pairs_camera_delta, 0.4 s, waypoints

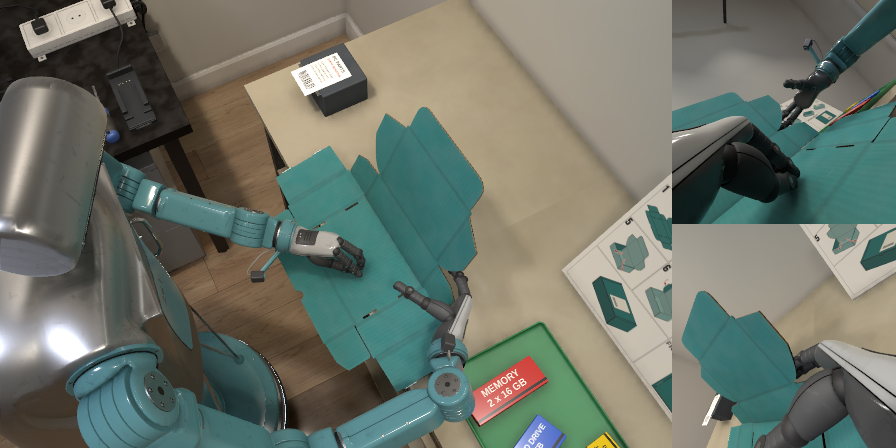R 158 90 1165, -57 -69 45, 80 -32 51, 96, tips 15 -12 123, 21 107 123, 4 107 125. L 38 90 1293, 72 52 47, -66 28 70, 0, tips 14 -44 123, 22 -51 126, 4 -50 125. Base. Camera 1209, -6 -46 -89

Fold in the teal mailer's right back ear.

R: position x=-66 y=+22 z=-8 rotation rx=-8.0 ry=+10.1 rz=-4.2 thumb thumb_x=+0 thumb_y=+0 thumb_z=+0 index index_x=+0 index_y=-4 index_z=+2 middle middle_x=-1 middle_y=+0 middle_z=+0 | L: position x=+1 y=+4 z=+10 rotation rx=+0.0 ry=-1.0 rz=+0.4 thumb thumb_x=+1 thumb_y=-2 thumb_z=-1 index index_x=-1 index_y=+5 index_z=-2 middle middle_x=+0 middle_y=+4 middle_z=-1 | base forward=+0 left=+0 turn_left=+0.0
